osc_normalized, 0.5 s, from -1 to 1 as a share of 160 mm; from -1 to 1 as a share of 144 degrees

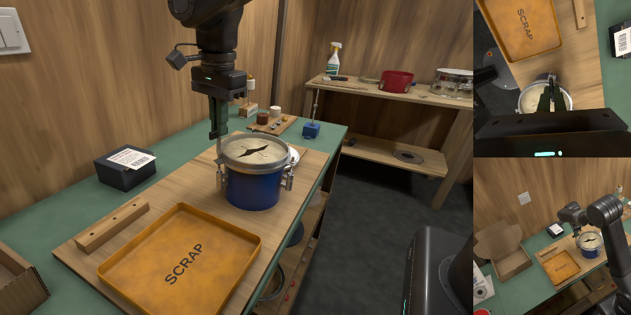R 575 7 1022, 0 0 -100, 99 -15 0, 7. Base. Camera 269 395 1230, 48 -72 -49, -82 -57 2

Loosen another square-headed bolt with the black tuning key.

[0.002, 0.004, -0.048, -0.002, -0.002, -0.046, 1.00, 0.000, 0.000, 0.000]
